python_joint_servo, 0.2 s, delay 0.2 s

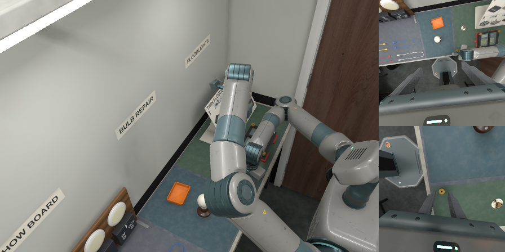R joints 78 44 -88 133 79 -91 13, 439 -179 45, 0 0 -100, 97 -25 0, 40. L joints 140 12 -92 80 -43 105 -106, 460 -7 547, 0 0 -100, 0 -100 0, 128. Torso joints 655. Base. Camera 208 673 1329, 38 -60 -71, -87 -49 -6
right.servo_j([1.364, 0.768, -1.534, 2.320, 1.383, -1.596, 0.231])
right.gripper.move(0.040)
left.servo_j([2.439, 0.203, -1.601, 1.389, -0.743, 1.841, -1.851])
left.gripper.move(0.128)
torso.move(0.655)
base.move(0.000, 0.000, 0.000)

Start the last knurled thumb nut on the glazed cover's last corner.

right.servo_j([1.346, 0.767, -1.544, 2.316, 1.358, -1.587, 0.230])
